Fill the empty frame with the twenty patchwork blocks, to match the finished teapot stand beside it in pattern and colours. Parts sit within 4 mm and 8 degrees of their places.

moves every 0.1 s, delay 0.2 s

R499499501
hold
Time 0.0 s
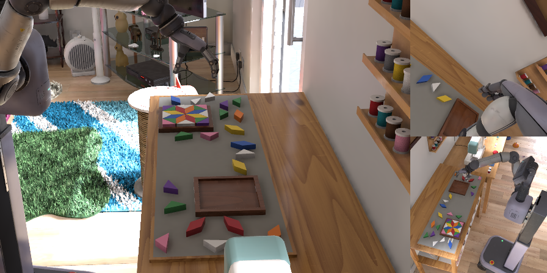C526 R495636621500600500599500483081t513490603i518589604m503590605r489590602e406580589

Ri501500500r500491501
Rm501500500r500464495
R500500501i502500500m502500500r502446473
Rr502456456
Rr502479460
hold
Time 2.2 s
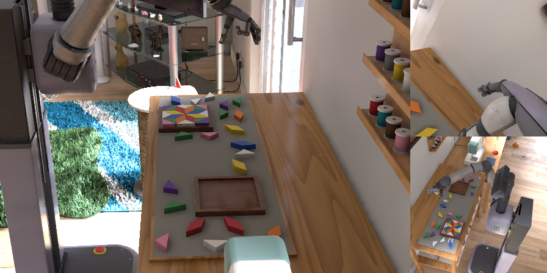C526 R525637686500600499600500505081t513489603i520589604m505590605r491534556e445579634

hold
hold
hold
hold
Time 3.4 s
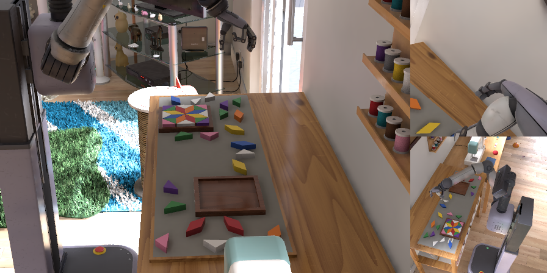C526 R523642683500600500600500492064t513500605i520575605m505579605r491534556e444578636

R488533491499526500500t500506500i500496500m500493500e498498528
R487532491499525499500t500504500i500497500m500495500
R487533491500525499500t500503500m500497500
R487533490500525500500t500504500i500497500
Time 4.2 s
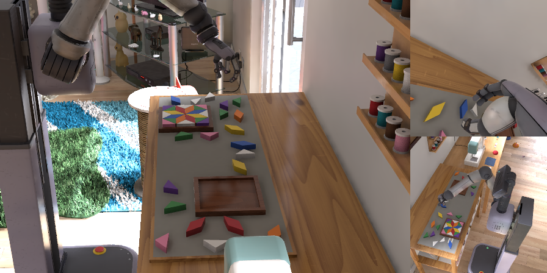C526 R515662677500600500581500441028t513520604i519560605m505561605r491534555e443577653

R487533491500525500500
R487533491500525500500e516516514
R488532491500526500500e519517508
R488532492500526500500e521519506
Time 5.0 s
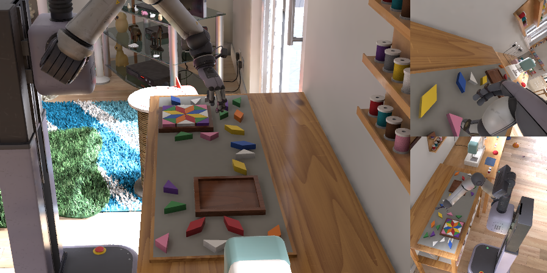C526 R508683671500600500537500407037t513515604i520564605m505564605r492534556e451586663

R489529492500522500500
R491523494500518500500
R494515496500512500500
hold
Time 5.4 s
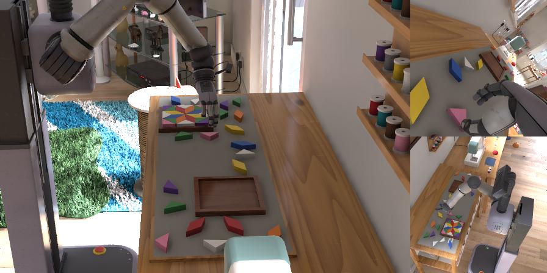C526 R505693668500600500512500401037t513515604i520564605m505564605r492534556e457593667

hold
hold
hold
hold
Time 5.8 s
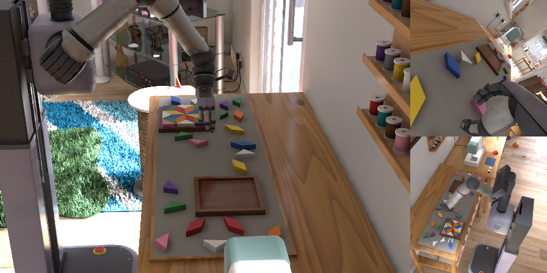C526 R503696668500600500505500400037t513515604i520564605m505564605r492534556e458595667

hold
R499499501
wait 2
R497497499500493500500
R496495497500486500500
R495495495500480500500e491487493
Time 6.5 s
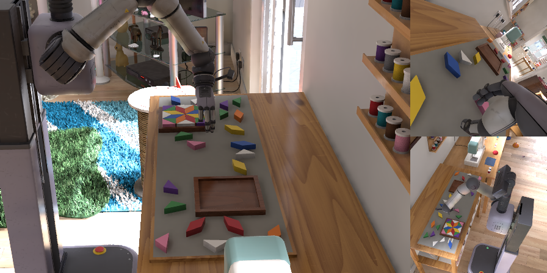C526 R503696668500600500505500400037t513515604i520564605m505564605r492534556e458595667

R495496494500476500500e494487486
R495497494500474500500e494487485
R495498494500473500500e492487489
R494498494500473500500
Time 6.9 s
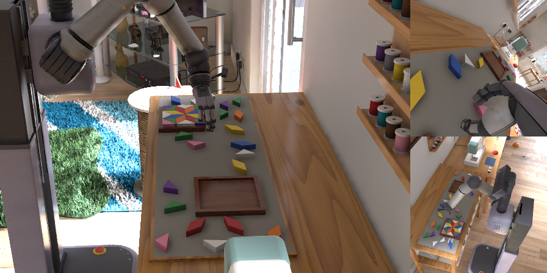C526 R502694666500600500522500402037t513515604i520564605m505564605r492534556e456592666

R494499494500474500500
R494498494500474500500
R494499494500473500500e490489494
R494499494500473500500e493490487
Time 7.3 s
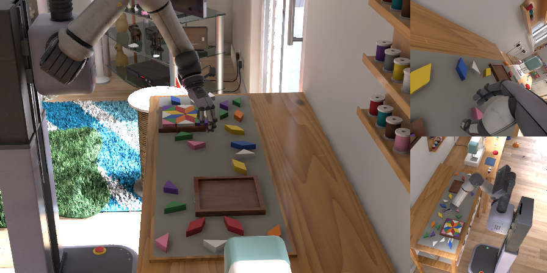C526 R501694664500600500549500413037t513515604i520564605m505564605r492534556e453588663

R494499494500473500500e494491486
R495499494500473500500
R495499494500474500500
R494500494500474500500
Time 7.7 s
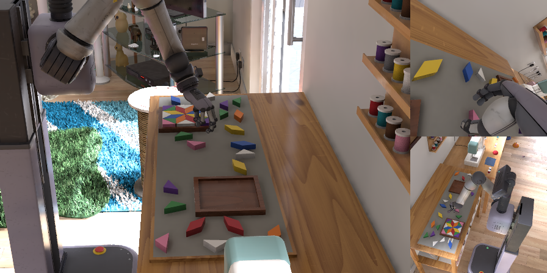C526 R499694662500600500572500430037t513515604i520564605m505564605r492534556e450585661

R494500494500474501500e499494475
R494500494500473501500e504497457
R494500494500473500500e506500447
R495500494500473500500e506504439
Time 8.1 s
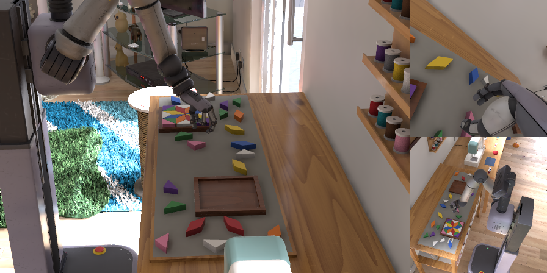C526 R498694660500600500588500453037t513515604i520564605m505564605r492534556e449582657

R495500494500473500500e503506441
R495500494500473500500e499508443
R495500494500473499500e496511442
R494500494500473500500e493514441
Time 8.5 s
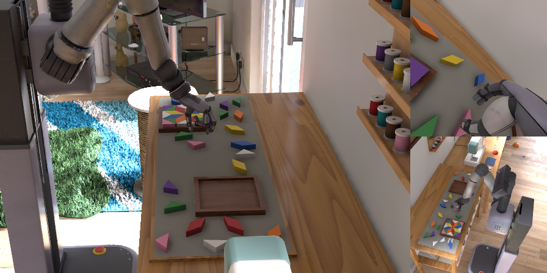C526 R496694658499600500598500481037t513515604i520564605m505564605r492534556e451583640

R495500494500473500500e491517441
R495500494500473500500e488519444
R495501495501474500500e487519450
R495503495501477500500e488519458
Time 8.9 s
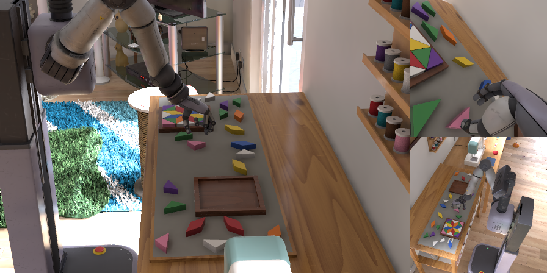C526 R495694656500600499600500510037t513515604i520564605m505564605r492534556e449586622

R496504496500481499500e491517468
R498503498500488499500e494513479
R499502499
hold
